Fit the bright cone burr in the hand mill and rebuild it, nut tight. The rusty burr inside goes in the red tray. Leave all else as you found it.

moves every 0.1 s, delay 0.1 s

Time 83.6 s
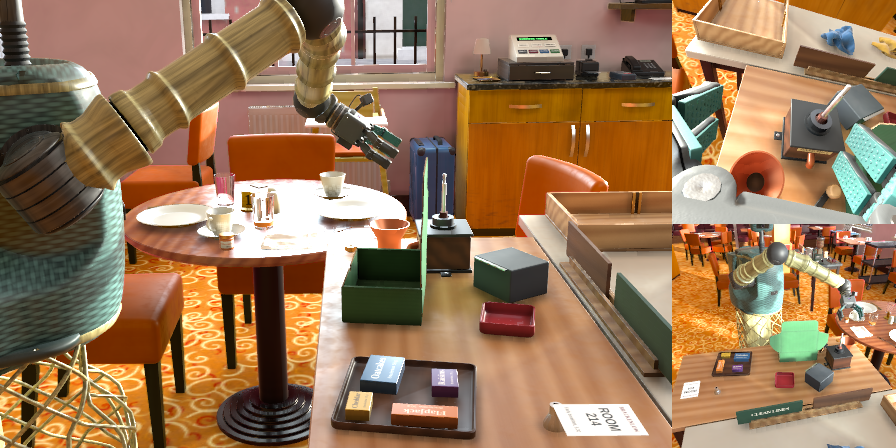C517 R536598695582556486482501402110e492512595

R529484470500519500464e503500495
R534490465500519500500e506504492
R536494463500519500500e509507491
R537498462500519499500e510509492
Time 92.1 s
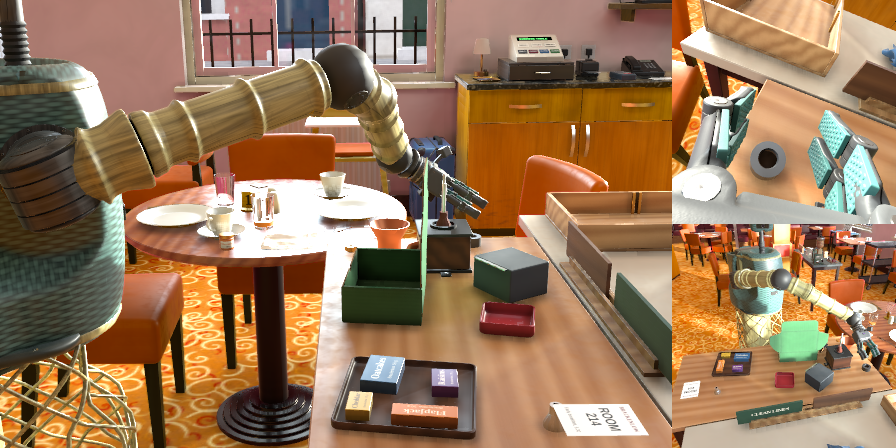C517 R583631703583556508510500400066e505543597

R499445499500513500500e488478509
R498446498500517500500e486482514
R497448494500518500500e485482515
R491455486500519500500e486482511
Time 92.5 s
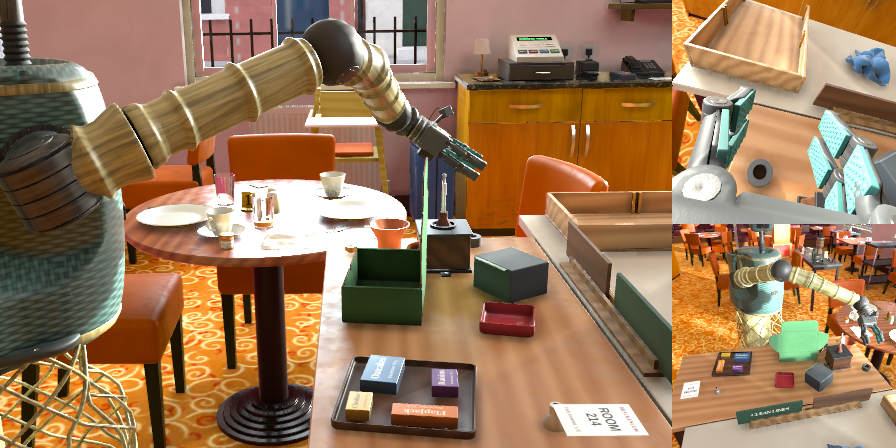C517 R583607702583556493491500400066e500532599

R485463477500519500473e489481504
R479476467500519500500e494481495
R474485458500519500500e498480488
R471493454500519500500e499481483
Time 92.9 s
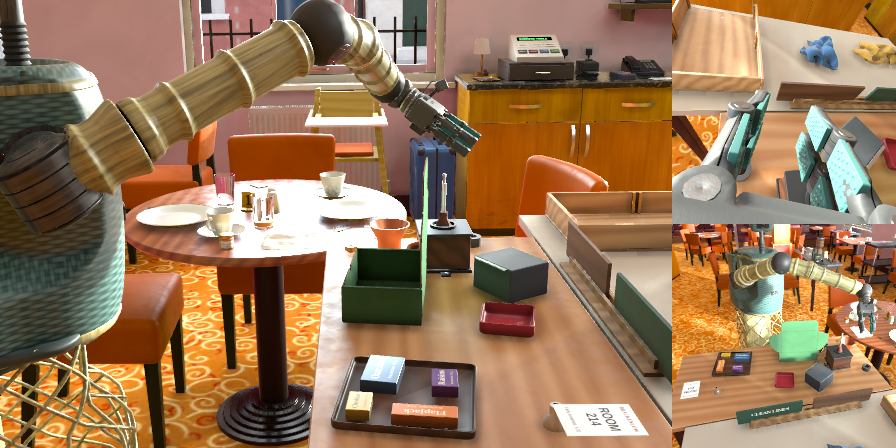C517 R575593691577556471464501407039e496524600

R471496454500518500500e500483482
R472504457499517501500e502489484
R476514462499515501500e505497487
R486528477499510500500e506508496
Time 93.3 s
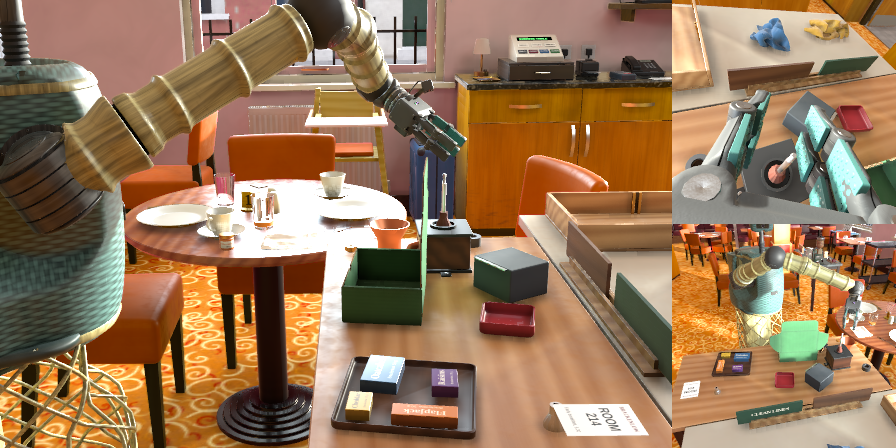C517 R563593672568556453443501418039e496516591

R494539490e508518504
R499545498e508523508
R500545500500501501500e508524509
R500540500e507522508
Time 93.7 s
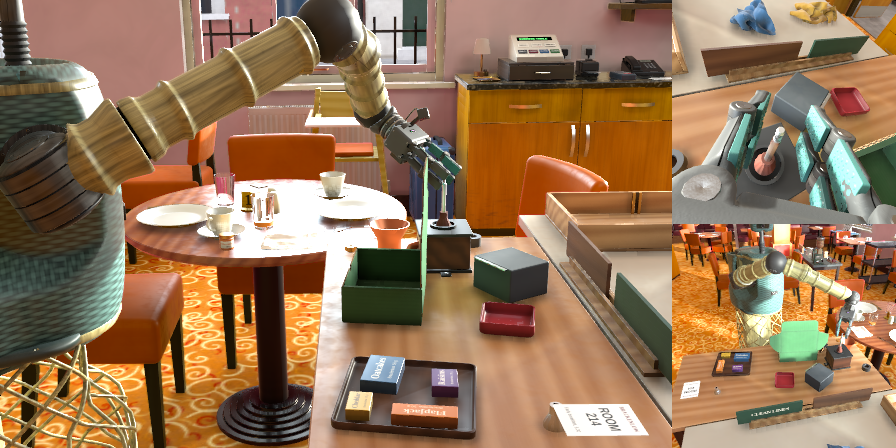C517 R560609668565556449438500421039e499522591

R499535500e505519507
R499527500e504515505
R500517501e502510503
R500508500
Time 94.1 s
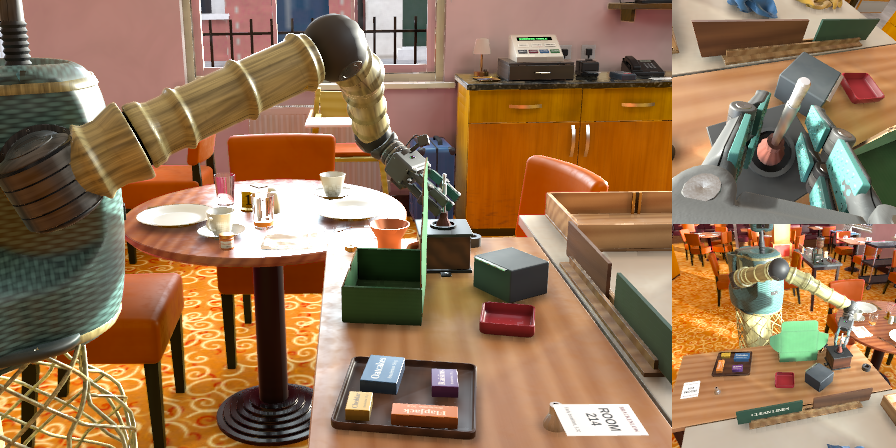C517 R560622668565556448438500422039e501530595

hold
hold
hold
hold
R500499500500500500468
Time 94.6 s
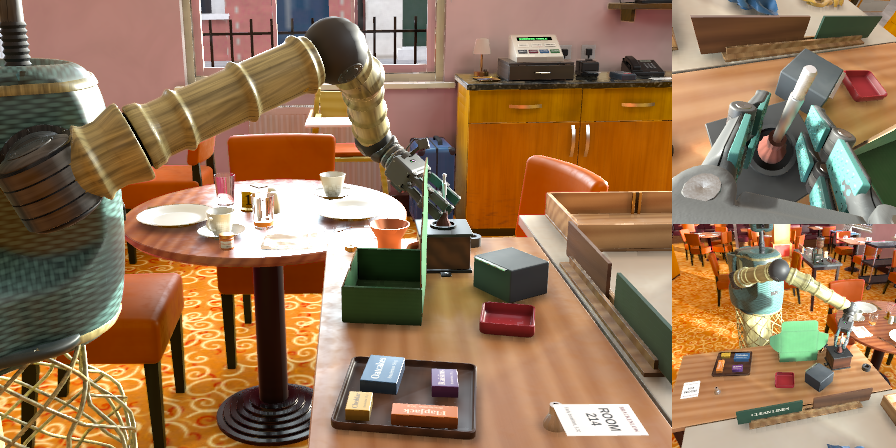C517 R560624668565556449438500422039e502531595

hold
hold
hold
hold
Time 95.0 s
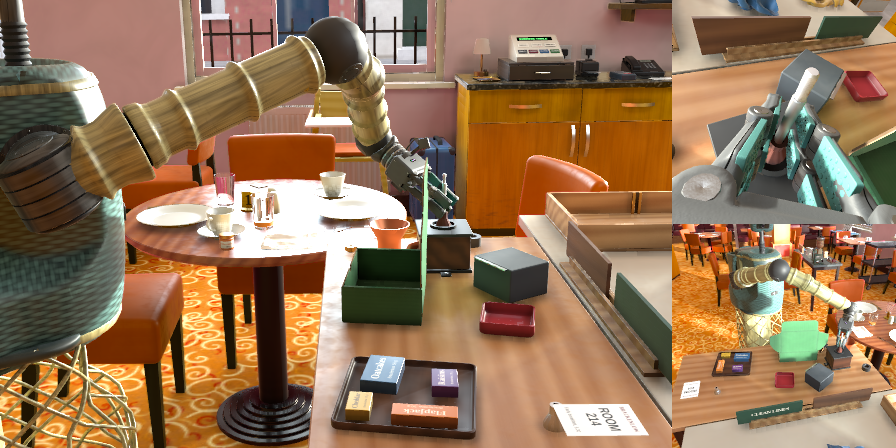C517 R561624668565556449438500422017e502531595

hold
R499498499
R499494499
R499490499
R498487499
R498488499
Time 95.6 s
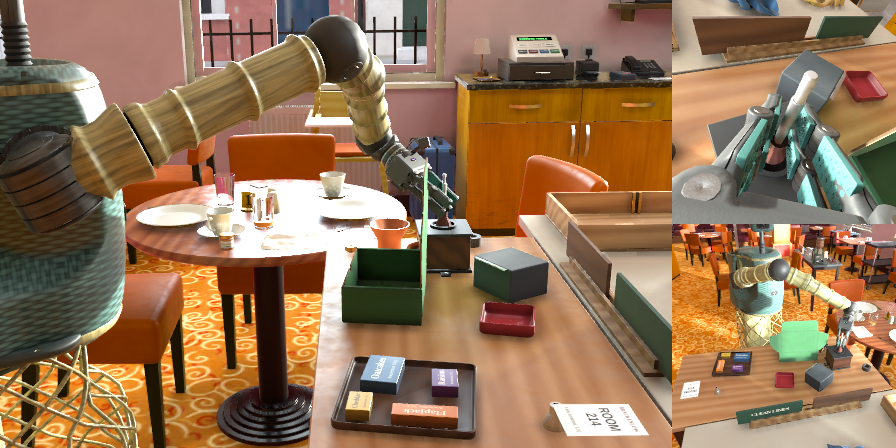C517 R561623668565557449438500422017e501530595

hold
hold
hold
R498489499
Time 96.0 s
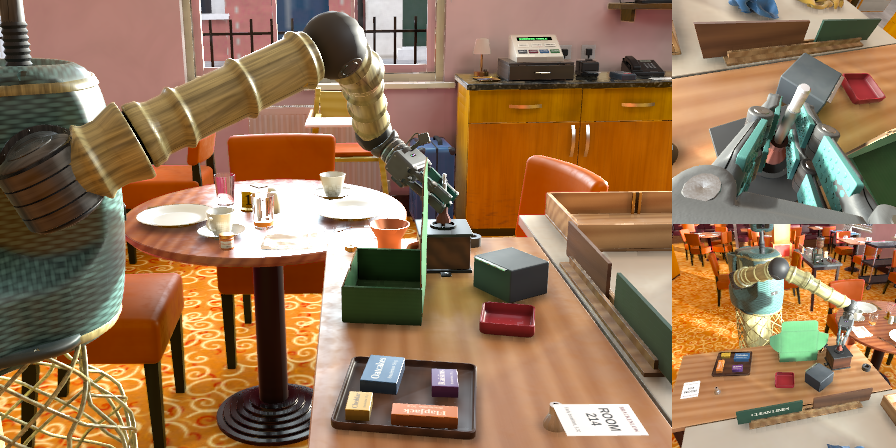C517 R561621668565557449438500422017e501529594

R498481499e499492496
R498471499e498488494
R498464499e495482493
R498460499e493479493
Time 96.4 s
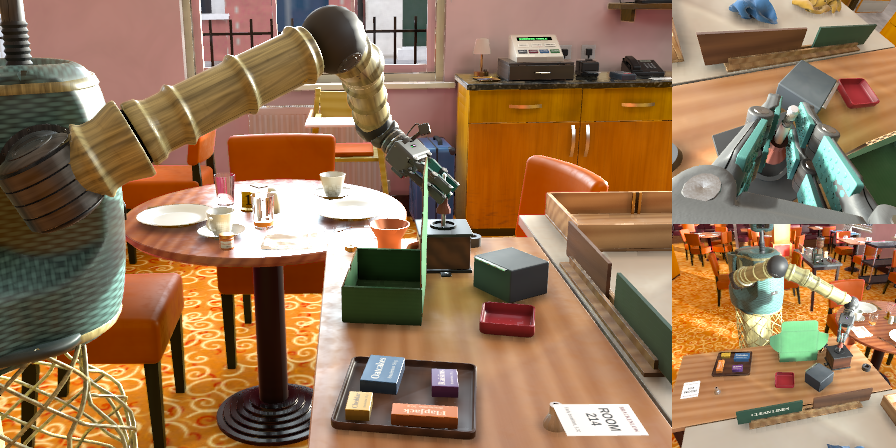C517 R561614668564557449438500422017e501526593

R497457499e493480494
R497457499
R497458499
R499457496499498499500e493479489
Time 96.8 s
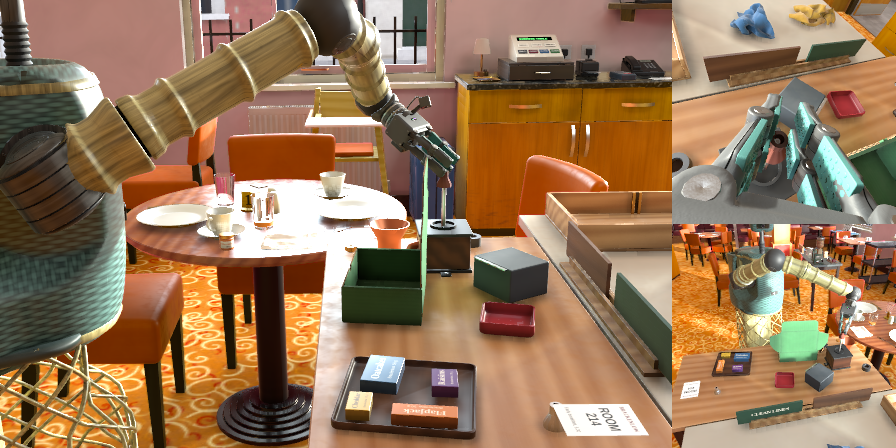C517 R561598668565557449438500422017e498518590

R503458490499496499500
R511469477499490500500
R520488466500484500500e507481447
R524499460500482500500e511488437
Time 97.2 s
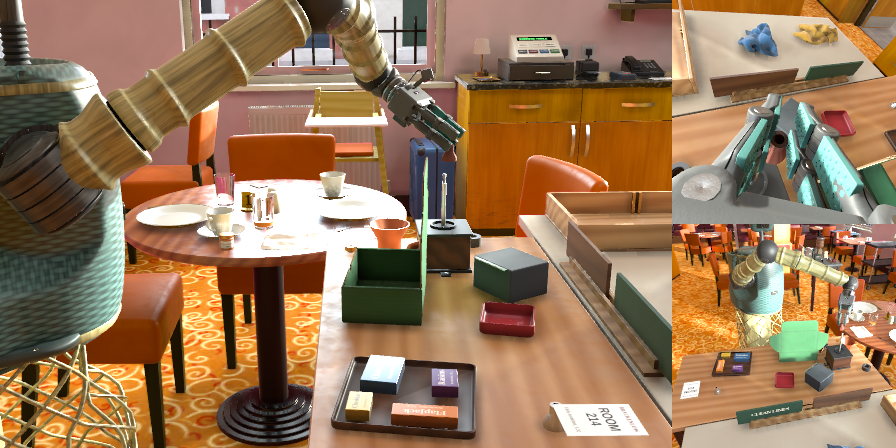C517 R564584662570556456447500415017e496509581

R525501458500481500500e510491434
R522500460500481500500e507493434
R520502461500481500500e505497434
R520505460500481500500e504502434
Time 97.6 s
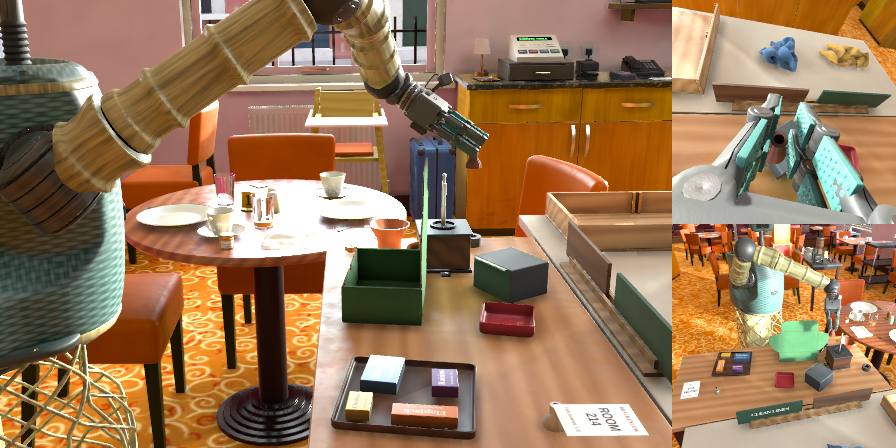C517 R574585644580556478473500404017e499504554

R520507460500481500500e502506433
R519509460500481500500e501511433
R517511460500481500500e499515433
R515514459500482500500e496518434
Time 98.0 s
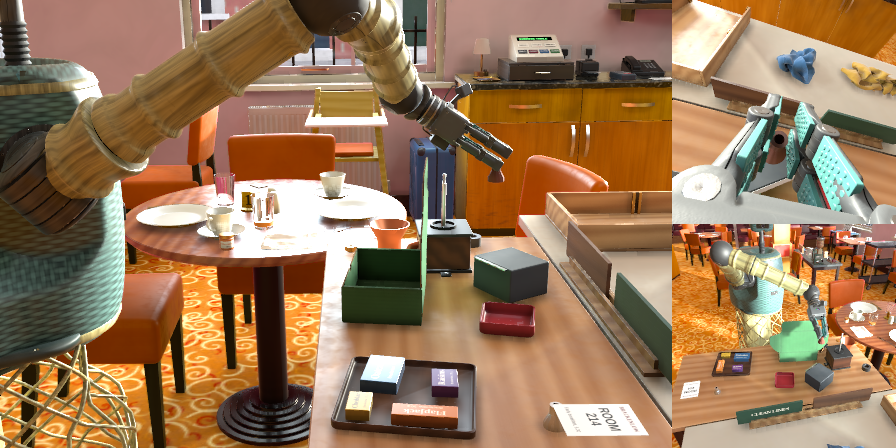C517 R582589627583556501501500400017e500507525

R515517458500481500500e494522434
R514519458500481500500e492525436
R512521459500481500500e490527440
R508526460499481500500e488529443
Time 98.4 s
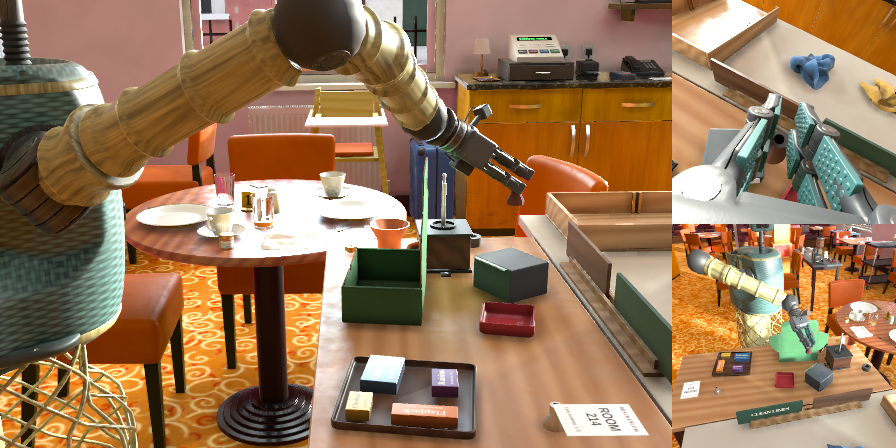C517 R588596609579556524528501404017e497516497

R506531460500482500500
R502537462500483500500
R497541466500484500500
R492544473500487500500
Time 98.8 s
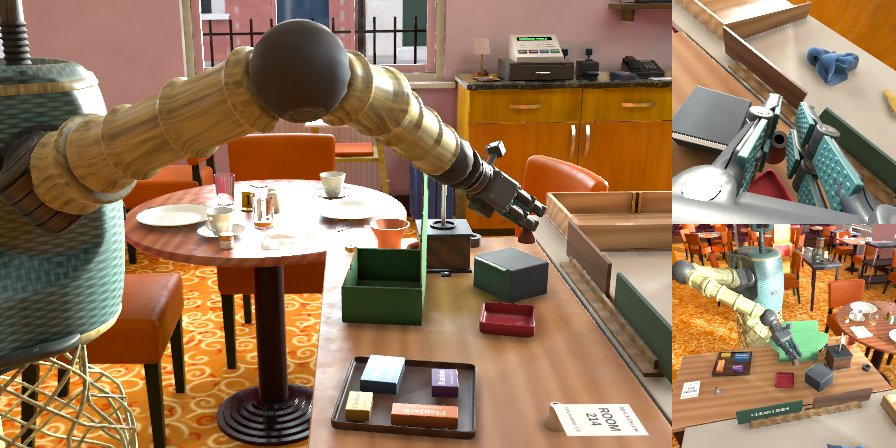C517 R589611593570556544553500415017e491528475

R488546479500490500500
R485546485499492500500
R484541489500494500500
R487530493500497500500
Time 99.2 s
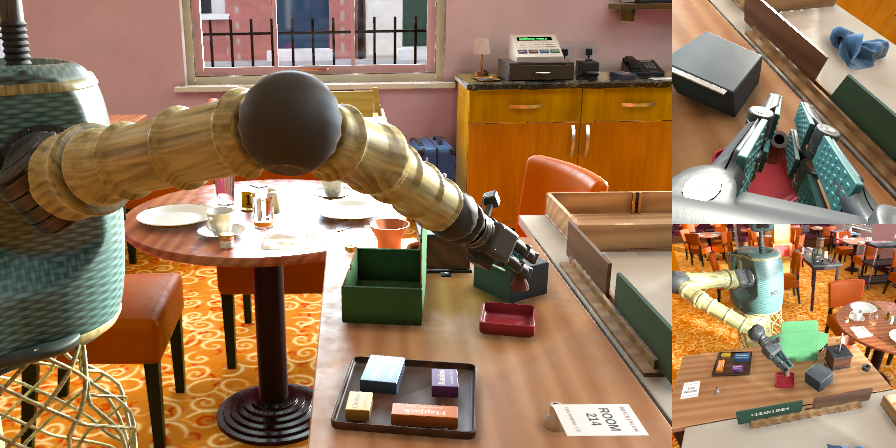C517 R584630584563556554565500424017e489541464

R492518496500498500500e498522490
R496507499e499513495
R498501500
hold
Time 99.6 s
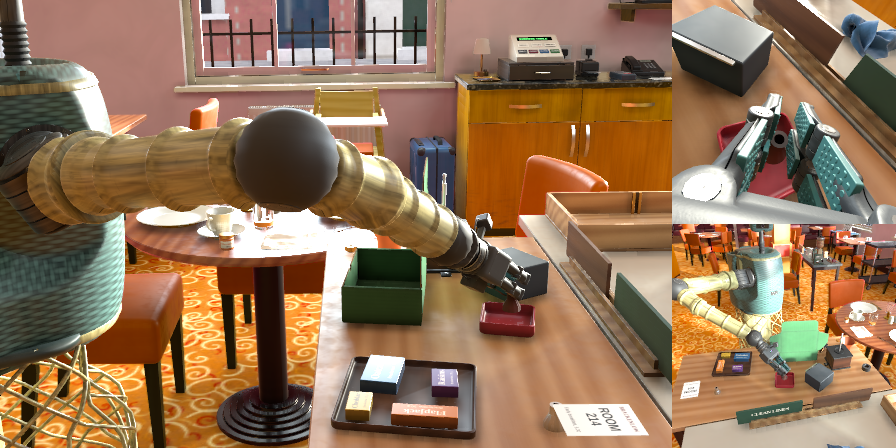C517 R581638583562556555567500425017e488551460

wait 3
R500499501
hold
R499499501
hold
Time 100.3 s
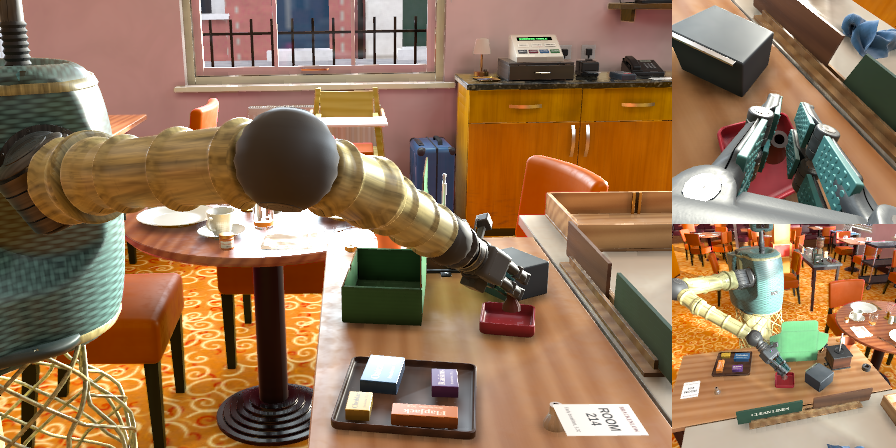C517 R581638583562556555566500425017e488551460

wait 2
R500500501
R500502501
R499503500
R499504500
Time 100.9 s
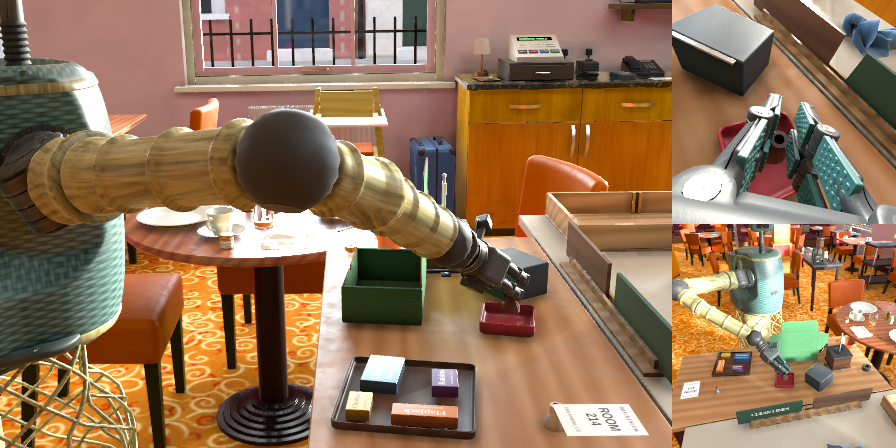C517 R581638583562556555566500425017e488551460

R499504501
R500504501
R500505500e500510497
R499505500e500513497
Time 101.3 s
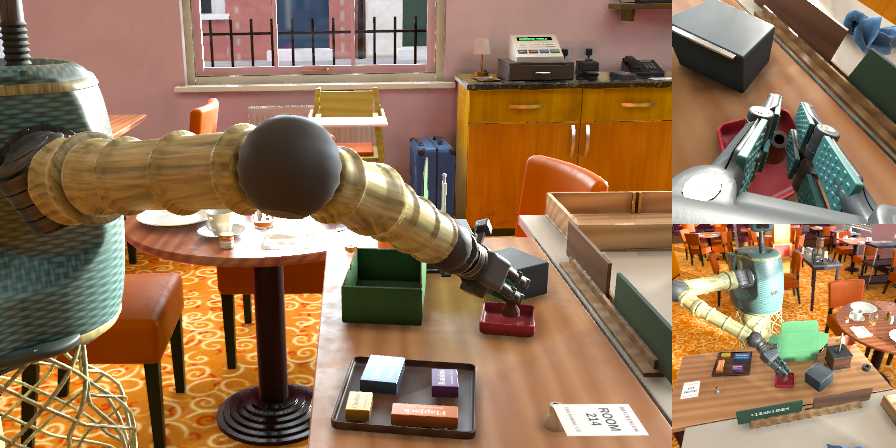C517 R581640583562556555566500425017e488553460

R499504500e500510498
R499504501
R499504501
R499504501
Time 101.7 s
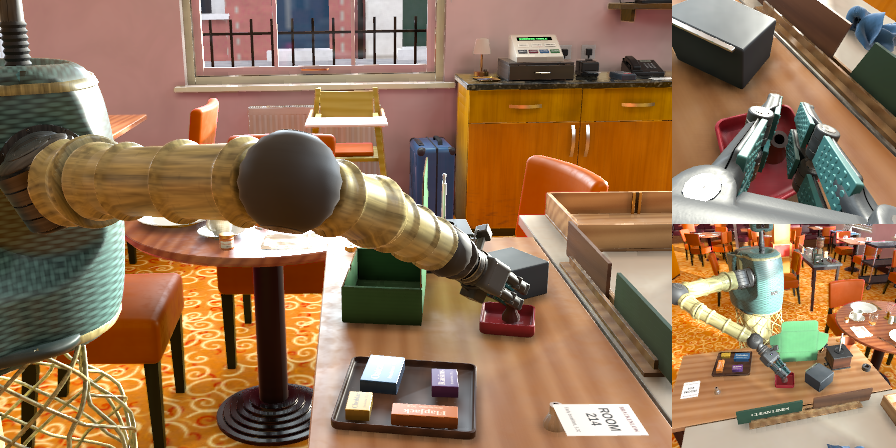C517 R581643583562556555566500425017e488557459

R500504500
R500505500
R499505501
R499504501
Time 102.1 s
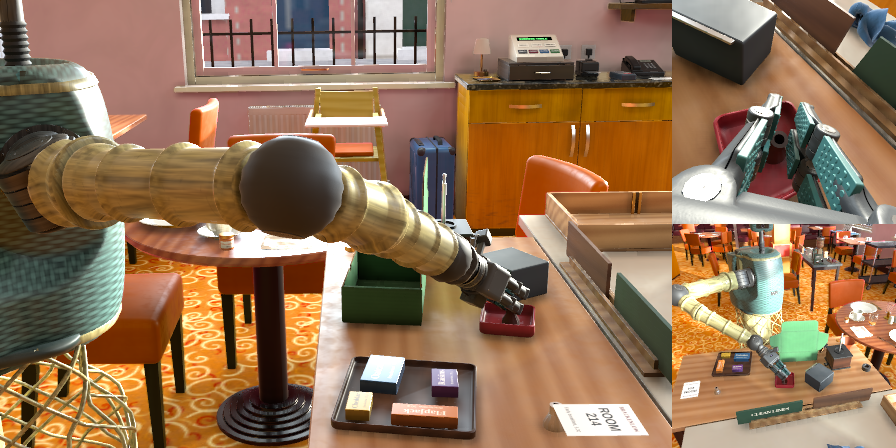C517 R581645583562556555566500425017e489558459

R499499500
R500499500
hold
hold
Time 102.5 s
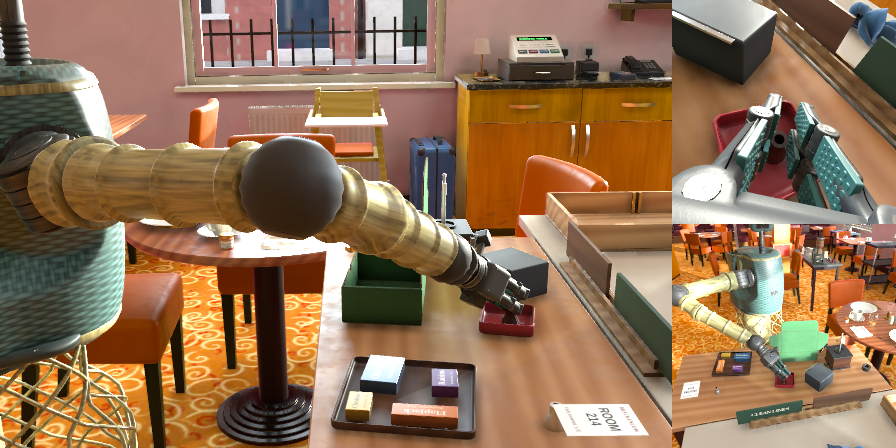C517 R581645583562556555566501425017e489559459

hold
hold
R499499500500500500522
hold
hold
